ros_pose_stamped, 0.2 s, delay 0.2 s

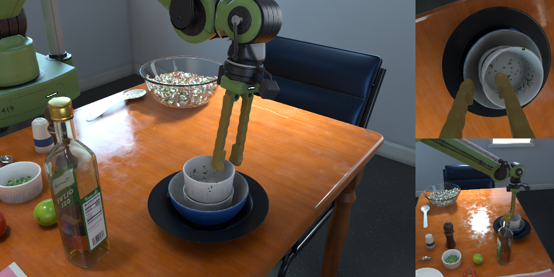R 887 -6 117, -4 -17 -98, -14 -97 18, 32. Camera 1268 -532 523, -55 68 -49, 77 63 0
pose: {position: {x: 0.8866, y: -0.0057, z: 0.1165}, orientation: {x: 0.993, y: -0.072, z: -0.013, w: 0.088}}
gripper: {position: 0.0320}

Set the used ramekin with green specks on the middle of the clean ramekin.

pose: {position: {x: 0.8860, y: -0.0043, z: 0.1423}, orientation: {x: 0.993, y: -0.072, z: -0.013, w: 0.088}}
gripper: {position: 0.0720}
